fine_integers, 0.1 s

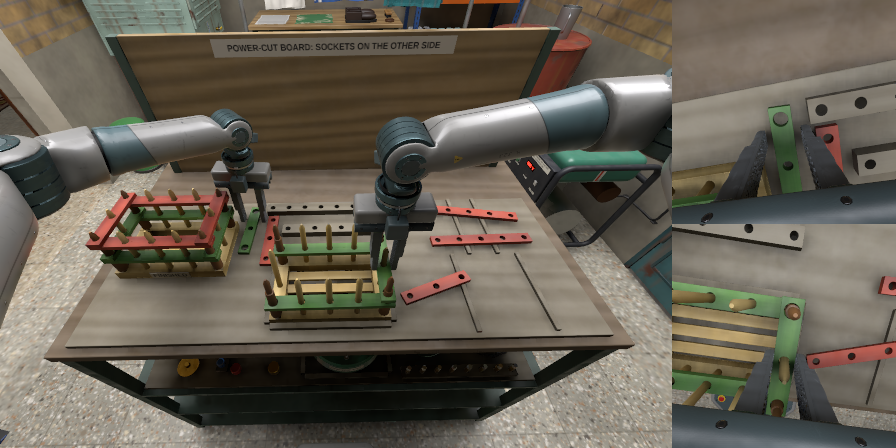R 491 -113 115, 0 0 -100, 0 -100 0, 28. L 716 206 27, 0 3 -100, -5 -100 -3, 46. Base. Camera 151 -15 593, 68 -1 -73, -2 -100 -1
49110,-11308,11464,31405,-47,65,2751,71622,20644,2651,-31100,711,14,4552,0,0,0

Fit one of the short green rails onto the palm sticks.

49060,-11272,10792,31407,-46,74,1742,71621,20651,2645,-31098,711,12,4552,-3,11,2
